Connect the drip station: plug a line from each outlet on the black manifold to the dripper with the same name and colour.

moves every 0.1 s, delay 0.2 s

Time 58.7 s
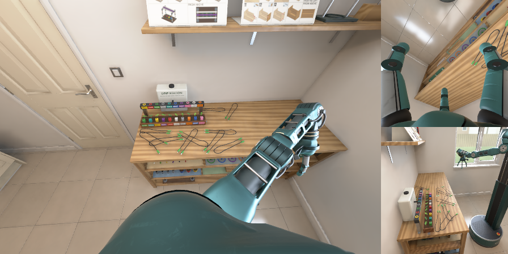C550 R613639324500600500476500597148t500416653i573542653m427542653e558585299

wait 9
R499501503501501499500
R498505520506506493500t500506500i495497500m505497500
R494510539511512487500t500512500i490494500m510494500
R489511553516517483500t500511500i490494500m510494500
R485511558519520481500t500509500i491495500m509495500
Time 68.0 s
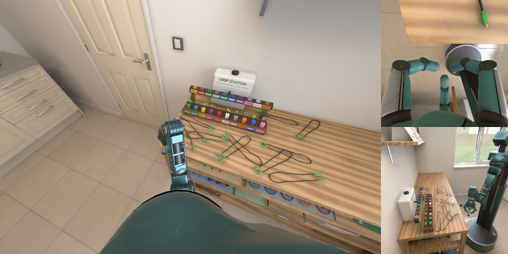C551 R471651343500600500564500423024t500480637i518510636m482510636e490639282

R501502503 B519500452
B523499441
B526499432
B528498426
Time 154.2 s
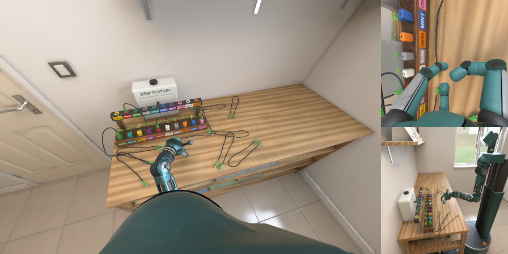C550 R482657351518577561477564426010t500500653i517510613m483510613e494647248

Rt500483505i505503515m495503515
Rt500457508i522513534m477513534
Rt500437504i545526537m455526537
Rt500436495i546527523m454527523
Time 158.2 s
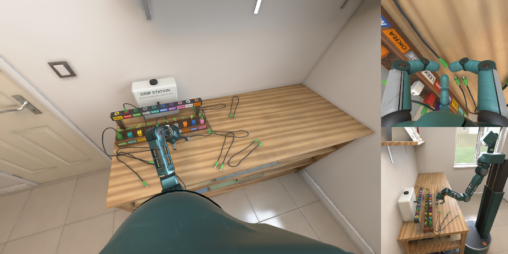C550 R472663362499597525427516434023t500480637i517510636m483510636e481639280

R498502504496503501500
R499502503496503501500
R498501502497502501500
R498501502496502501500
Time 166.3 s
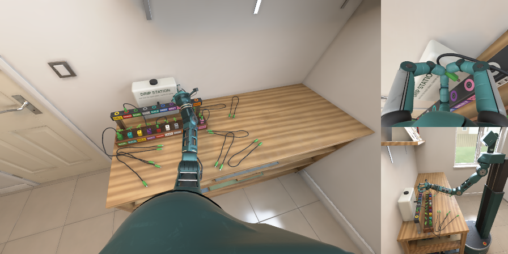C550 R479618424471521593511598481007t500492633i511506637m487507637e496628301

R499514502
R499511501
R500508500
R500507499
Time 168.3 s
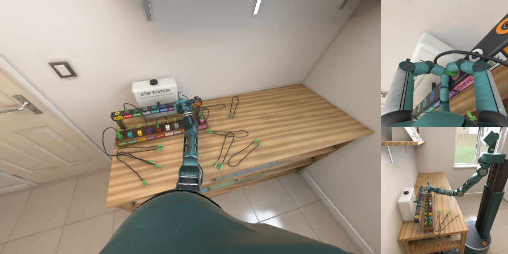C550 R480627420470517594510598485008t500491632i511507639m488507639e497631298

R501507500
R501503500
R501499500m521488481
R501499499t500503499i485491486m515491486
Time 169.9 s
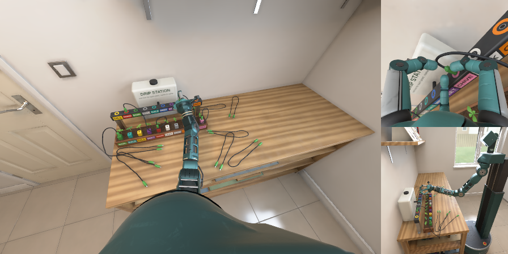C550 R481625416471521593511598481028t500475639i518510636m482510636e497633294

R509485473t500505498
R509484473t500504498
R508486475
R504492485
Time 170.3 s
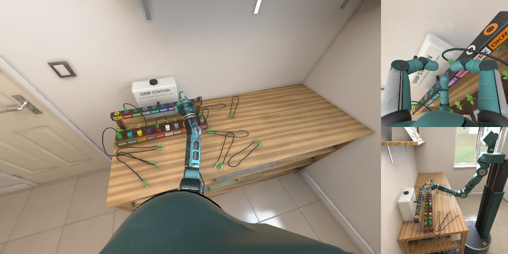C550 R484619406471521593511598481026t500478637i518510636m482510636e498638286

R501498495
R500500500
hold
R500500498500500502500
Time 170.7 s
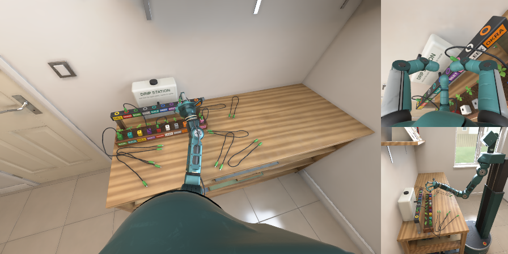C550 R486616401471521593511598481025t500479637i518510636m482510636e498640281

R504500486498499513500
R507501474495498525500
R509500469494497532500
R509500471494497534500
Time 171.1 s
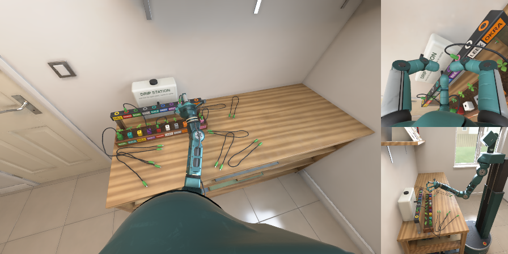C551 R487616397467519592498598479025t500479637i518510636m482510636e498641278

R508501474494496535500
R507501476494496535500
R506501477494496536500
R505502477495496536500
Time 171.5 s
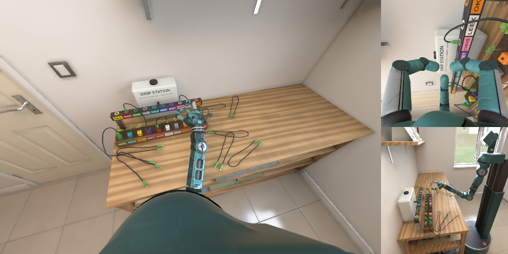C550 R490616385455508589453583469025t500479637i518510636m482510636e498645267

R504503478495496535500
R502503479495495535500
R499504479496495535500
R499505480496495535500
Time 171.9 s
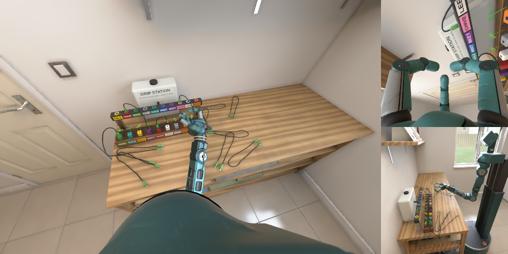C550 R492617375451489586421546460025t500479637i518510636m482510636e496647257

R497506481496495535500
R495506482496495535500
R494507482495495536500
R492508483495494536500
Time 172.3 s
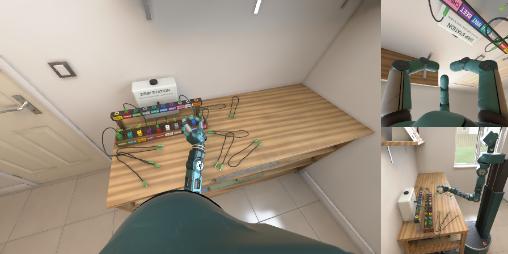C550 R491618367455470584412498452025t500479637i518510636m482510636e495647247

R490508484495494535500
R489508486495495535500
R488510487494495535500
R487510487494494535500
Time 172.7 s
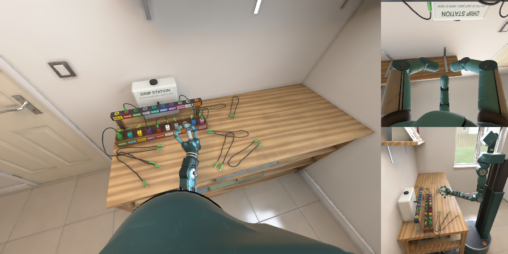C550 R489621360468455584430452448025t500479637i518510636m482510636e495647238

R486509488493495535500
R485510489492495535500
R484509491492496534500
R483510491491496534500
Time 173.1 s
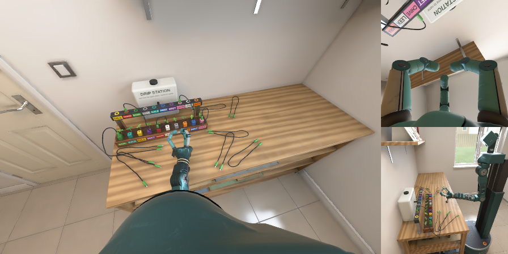C550 R483625354487452587468419450025t500479637i518510636m482510636e497646232

R483509491491497535500
R484509491490498535500
R484509490489499534500
R485509490488500533500
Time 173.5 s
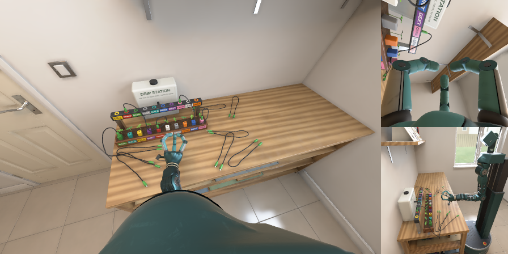C550 R477630351506462592516409461025t500479637i518510636m482510636e501646230

R485509489487501534500
R485508489487502533500
R485508489486503533500
R485508489485504532500
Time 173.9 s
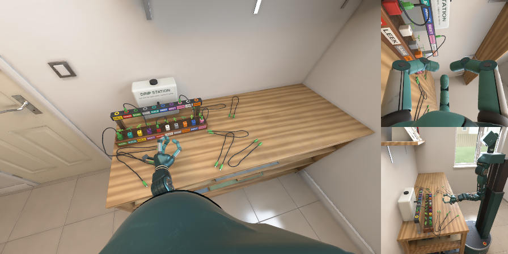C550 R471634346521486597559422477025t500479637i518510636m482510636e504646232

R486508488484505532500
R486508487483506531500
R486508486482507530500
R487509486481509530500
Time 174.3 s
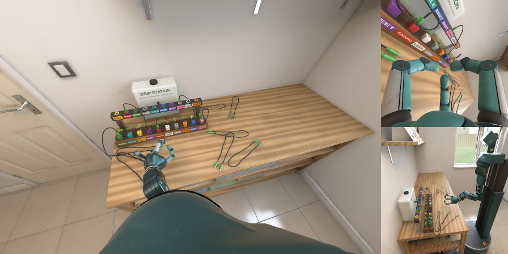C550 R465639341526520595587454486025t500479637i518510636m482510636e503646236

R487509485481510529500
R487509484480511528500
R487509483478511526500
R487510482477512525500
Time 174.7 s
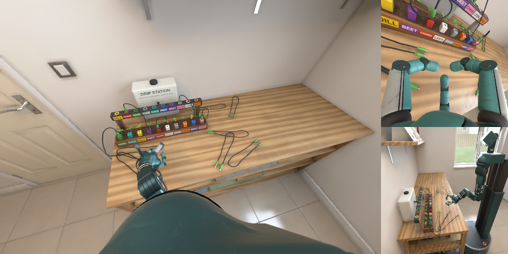C550 R459644334521555581598490481025t500479637i518510636m482510636e499647241

R486510481476513524500
R486511480474514522500
R486513478473514519500
R485514476472513517500
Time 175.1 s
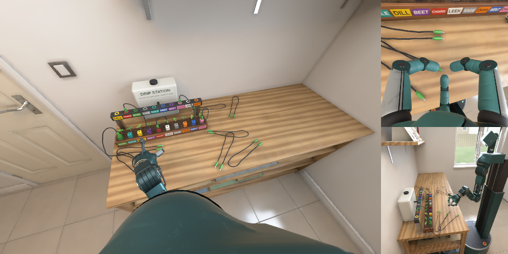C550 R453649325508584554591516462025t500479637i518510636m482510636e494647247

R481517471473509512500
R479520467476503506500
R479523468483496499500
R481523473490492496500
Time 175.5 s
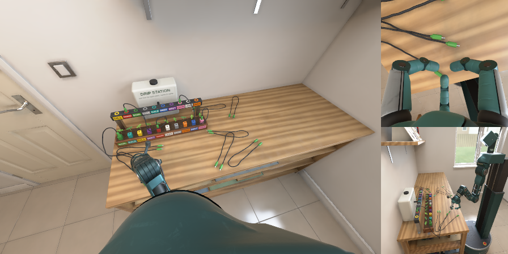C550 R445656313494598517580515442025t500479637i518510636m482510636e490647253

R488520482493493495500
R494516491495496496500
R498509497497499498500
hold
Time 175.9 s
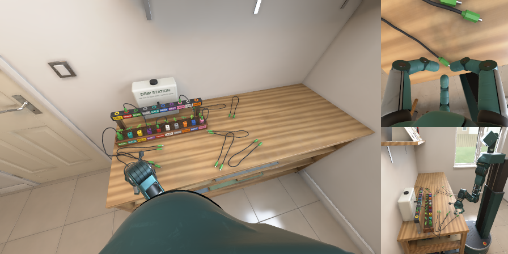C550 R439665303499600502586501448025t500479637i518510636m482510636e489647253

hold
hold
R497509504
R494518508500499500500
R494519508
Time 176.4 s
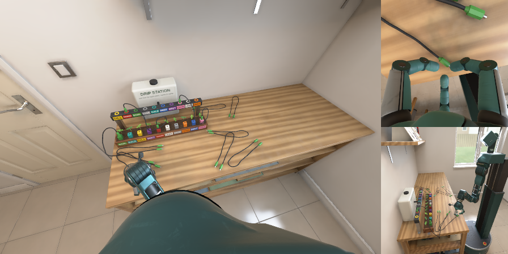C550 R438666302500600500586500448025t500479637i518510636m482510636e489647253

R496515505
R499511502
R500508500
R501506500
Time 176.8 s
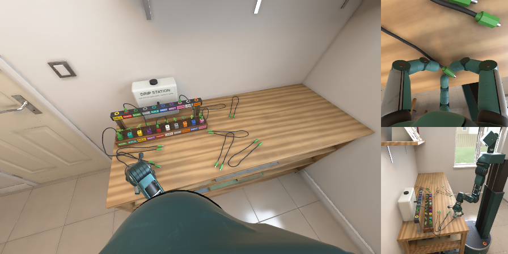C550 R436673305501600500586499449025t500480636i518510636m482510636e489647253

R501505499
hold
Rt500497502i496498500m504498500
hold
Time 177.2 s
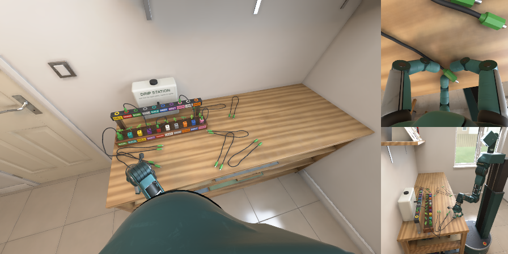C550 R436675305500600500586501449024t500481634i518510636m482510636e490647252

Ri496498500m504497500
Ri496498500m505497500
Ri496498500m500500499
Ri499500500m501499499
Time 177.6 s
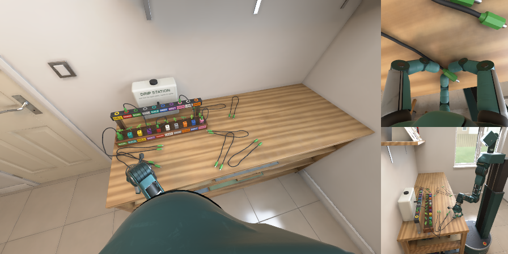C550 R436675305500600500586501449020t500480634i515508636m485509637e490647252

Rt500502501i495497497m506497496
Rt500506498i490494492m512493492
Rt500510496i484491487m517490487
Rt500511495i484491486m517490486
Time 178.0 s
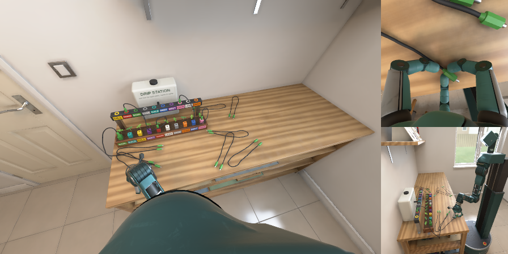C550 R436675305500600500586501449018t500480634i513508637m486508637e490647252

Ri484491488m517490487
Ri484491488
Rt500504499i483490488m517490487
Rt500504499
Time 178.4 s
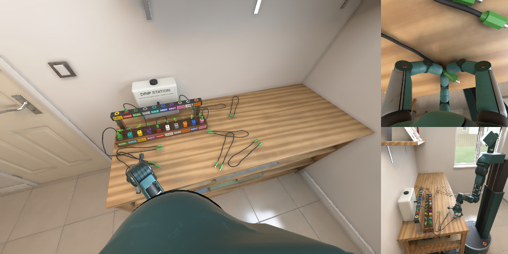C550 R436676305500600500586500449010t500488630i512507635m488507635e490647252

R500500500
R501496500t500505498m518490487
R501491500i482490487
R500486500m519489486
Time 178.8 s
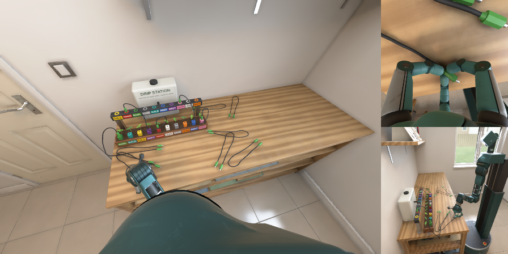C550 R436675305500600500586500449009t500489631i512507635m488507635e490647252

R499482500t500505497i481489486
R500479500t500506497
R500482500t500506496
R500491500m520489485
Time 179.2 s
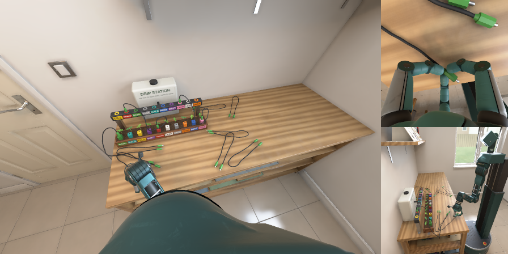C550 R436670305500600500586500449009t500489632i512507636m488507636e488647254

hold
hold
Rt500506495i480489485
R508498503501502501500
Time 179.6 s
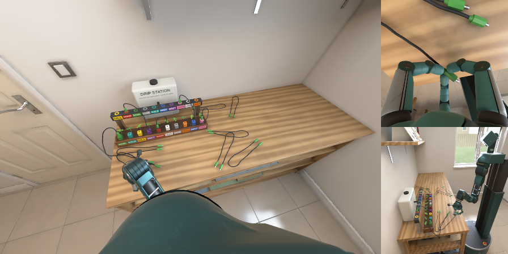C550 R436665305500600500586500449009t500490633i512507637m488507637e486646256

R522494509503505503500
R535491514505508505500
R543490516507510506500t500507495m520488484
R546489517507511505500
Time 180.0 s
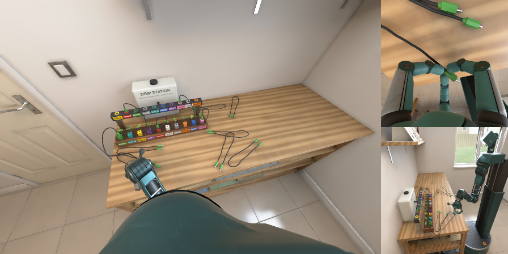C550 R440664307498600502584502446009t500490633i512507637m488507637e489647255

R546490517507511504500
R545491517508512504500
R545491517508512503500
R546491516508512502500
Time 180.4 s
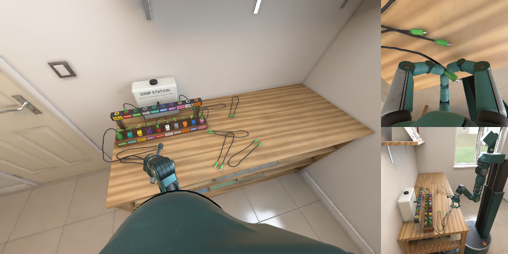C550 R458660314491599512574515435009t500490633i512507637m488507637e494647248

R547492515508512502500
R546493515509512502500
R546493515509511501500
R546493514509511500500
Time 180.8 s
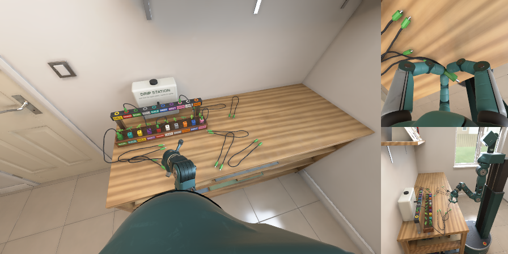C550 R478656321489596526561527425009t500490633i512507637m488507637e495647243

R547493514509511500500
R547494514509510500500
R547493515510509499500
R546493515510508499500
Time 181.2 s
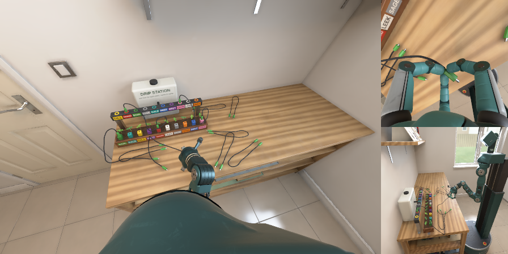C550 R498653328493592540548538421009t500490633i512507637m488507637e493647242

R546493514510507499500
R546494514510507499500
R546494514510506499500
R546494514510505499500
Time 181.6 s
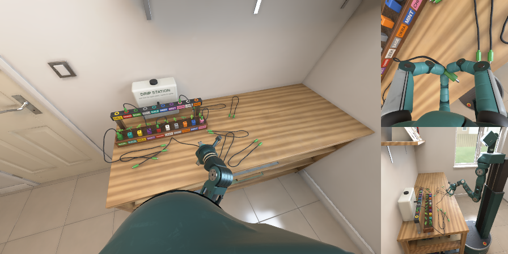C550 R518650334499585553539549422009t500490633i512507637m488507637e495647246

R546493515510505499500
R546493515510505499500
R546493514510505499500
R546494514511505500500
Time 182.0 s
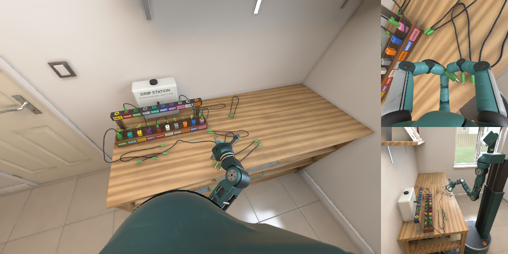C550 R538647341504576565533560427009t500490633i512507637m488507637e500647252

R546494514510505500500
R546493514510505501500
R546493515510504501500
R546494515509504502500
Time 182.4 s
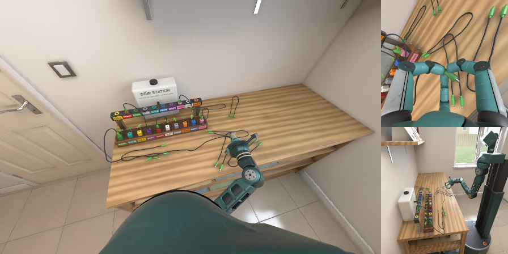C550 R558644347509566575528571435009t500490633i512507637m488507637e509645257

R545493516508505502500
R539493516508505502500
R529493516506503502500
R517494513504501501500
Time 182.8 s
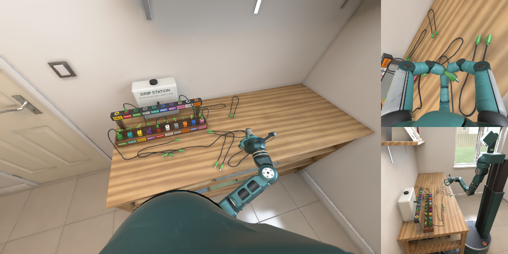C550 R577640354512555583522580444008t500490633i512507637m488507637e521641263

R507497507
hold
hold
hold
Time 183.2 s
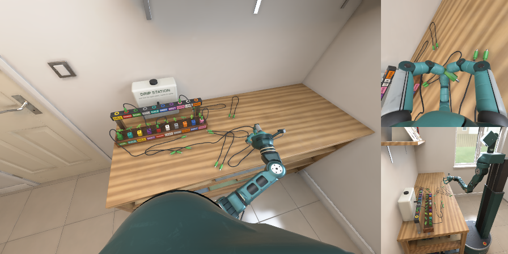C550 R586638359513550586520583448008t500490633i512507637m488507637e528638267

hold
R511498496500503500500
R523496492500505500500
R533494488501506500500
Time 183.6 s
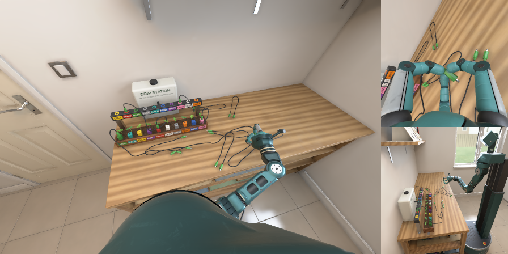C550 R586638359513550586520583448008t500490633i512507637m488507637e528638267

R538494487501507499500i480488484
R541494486501508499500
R540494486500508499500
R539494486500508499500
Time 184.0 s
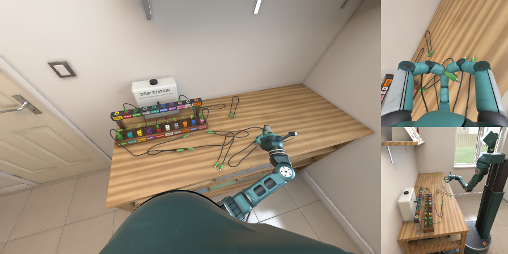C550 R599636355520549585516584448008t500490633i512507637m488507637e533636267

R539493486500507499500
R540493486500507500500
R539494487500507501500
R534495489499506501500
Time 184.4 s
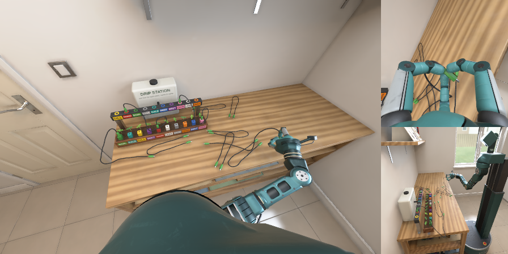C550 R616634349530548582511584447008t500490633i512507637m488507637e541631266

R526495491499504501500
R514497495499502501500
R505499498
hold
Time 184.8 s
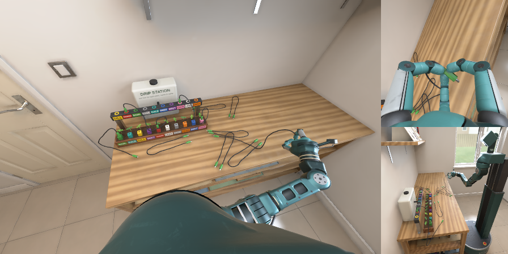C550 R631631344536549579505584445008t500490633i512507637m488507637e550624266

hold
R499500500
R491494501502499497500
R477482503504496493500
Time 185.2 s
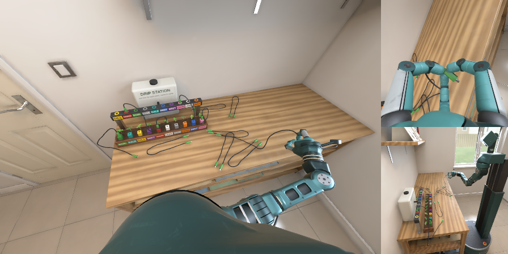C550 R632631344536550579505583445008t500490633i512507637m488507637e551623266

R465471504506493490500
R459465505507491490500
R456463506507489490500
R457461506506487491500
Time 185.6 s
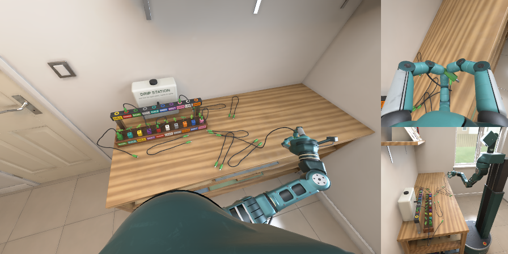C550 R624624345536543583515585450008t500490633i512507637m488507637e545628265

R460460505506486491500
R462458505506486491500
R464456505505485490500
R467453504505485489500
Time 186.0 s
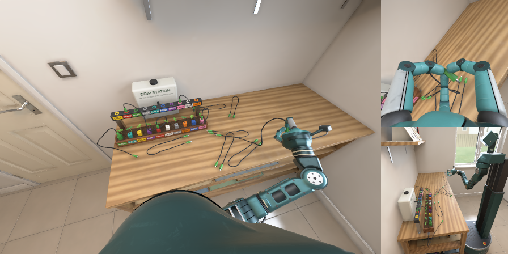C550 R606607347526531592535586462008t500490633i512507637m488507637e541631265

R472451504504485489500
R477448503503485489500
R482445502502485489500
R486444500501486489500
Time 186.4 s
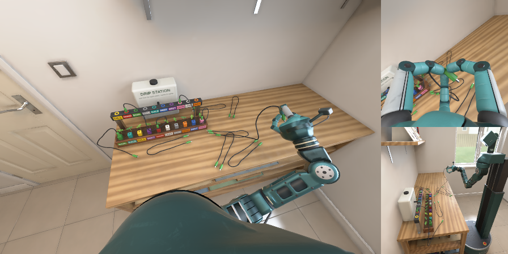C550 R591587349510521597554581477008t500490633i512507637m488507637e546627268

R480450496501486487500
R466462492501485485500
R453476489500485484500
R446488488500485485500
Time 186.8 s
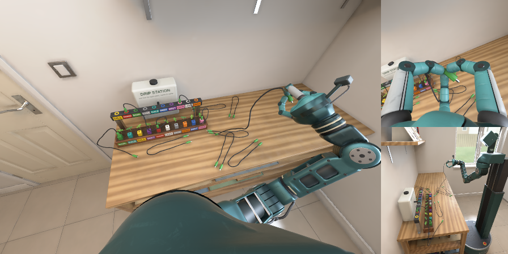C550 R583565349492520598571570491008t500490633i512507637m488507637e557613273

R443497488499485485500
R443503489499485484500
R444507488499484484500
R445509488499484484500
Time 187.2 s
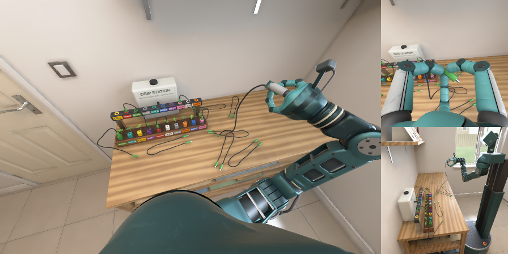C550 R561558344477524594585551508008t500490633i512507637m488507637e559610277

R445510488500485483500
R444510488501484483500
R444511489502484483500
R444513489503484482500
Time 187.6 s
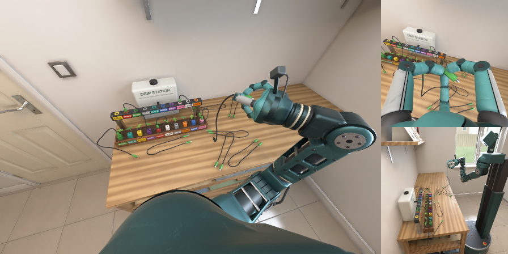C550 R537562339464532588592529527008t500490633i512507637m488507637e555611282

R447518491502487490500
R450525494498492505500
R454530497494498520500
R457532500490503529500
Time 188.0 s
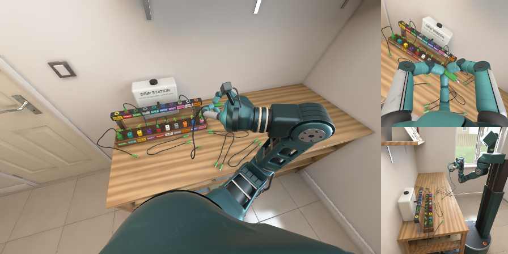C550 R513568334454538580588507547008t500490633i512507637m488507637e548613290

R460532501487505532500
R462530501485506532500
R463529502483506532500
R462528502482506532500
